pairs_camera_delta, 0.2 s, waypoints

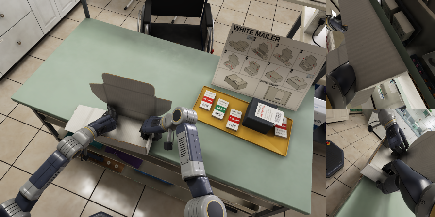R -49 125 955, -4 54 84, -96 -25 12, 11, tips 16 38 122, 21 63 124, 4 64 124, -12 67 121, -28 63 109. L -233 21 992, -7 -62 78, -100 4 -6, 0, tips 14 -39 123, 21 -51 125, 2 -51 125, -12 -50 121, -27 -49 109. Base. Camera 1753, 4 -54 -84

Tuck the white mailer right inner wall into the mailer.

R: position x=+0 y=-1 z=+0 rotation rx=-0.2 ry=+0.1 rz=-0.1 grip=-11 thumb thumb_x=+1 thumb_y=+8 thumb_z=-3 index index_x=-1 index_y=-7 index_z=-1 middle middle_x=+0 middle_y=-2 middle_z=+0 ring ring_x=+0 ring_y=+0 ring_z=+0 little little_x=+0 little_y=-1 little_z=+0 | L: position x=+0 y=+6 z=+13 rotation rx=+0.1 ry=+0.2 rz=+0.1 grip=+1 thumb thumb_x=+7 thumb_y=-36 thumb_z=-20 index index_x=-2 index_y=+22 index_z=-12 middle middle_x=+3 middle_y=+10 middle_z=-6 ring ring_x=+1 ring_y=+5 ring_z=-2 little little_x=+0 little_y=-1 little_z=+0 | base forward=+0 left=+0 turn_left=+0.0
